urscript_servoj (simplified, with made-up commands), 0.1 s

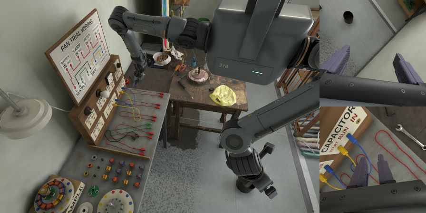R joints -26 99 -87 105 22 -31 27, -63 -664 138, -2 -42 -91, -87 45 -19, 24. L joints 120 -5 -140 89 -75 41 123, 457 153 387, -22 48 -85, 67 71 22, 94. Torso joints 607. Camera 771 -65 1040, -59 -28 -76, -39 92 -4
right: servoj([-0.4507, 1.7249, -1.5137, 1.8351, 0.3912, -0.5347, 0.4766])
right: rq_move(190)
left: servoj([2.0895, -0.0901, -2.4350, 1.5537, -1.3067, 0.7150, 2.1435])
left: rq_move(0)
set_torso([0.607])

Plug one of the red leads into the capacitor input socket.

right: servoj([-0.4125, 1.7694, -1.4978, 1.8559, 0.2296, -0.3600, 0.8182])
